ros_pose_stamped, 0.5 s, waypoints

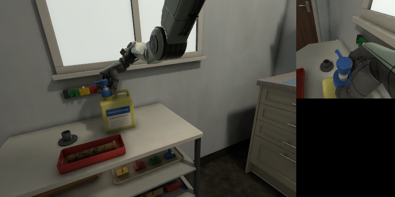R 699 -27 215, -23 44 -87, 87 49 2, 46, tips 19 22 149, 31 87 150, 8 86 149, -13 51 67. Camera 2 300 414, 71 -62 -33, -68 -73 -8
pose: {position: {x: 0.6995, y: -0.0270, z: 0.2155}, orientation: {x: -0.487, y: -0.834, z: -0.138, w: 0.218}}
gripper: {position: 0.0456}
thumb: {thumb_x: 0.0194, thumb_y: 0.0220, thumb_z: 0.1485}
index: {index_x: 0.0311, index_y: 0.0869, index_z: 0.1498}
middle: {middle_x: 0.0083, middle_y: 0.0865, middle_z: 0.1495}
ring: {ring_x: -0.0134, ring_y: 0.0515, ring_z: 0.0673}

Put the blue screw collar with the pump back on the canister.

pose: {position: {x: 0.6979, y: -0.0274, z: 0.2116}, orientation: {x: -0.488, y: -0.833, z: -0.138, w: 0.221}}
gripper: {position: 0.0308}
thumb: {thumb_x: 0.0214, thumb_y: 0.0483, thumb_z: 0.1426}
index: {index_x: 0.0298, index_y: 0.0729, index_z: 0.1469}
middle: {middle_x: 0.0085, middle_y: 0.0747, middle_z: 0.1464}
ring: {ring_x: -0.0133, ring_y: 0.0507, ring_z: 0.0679}
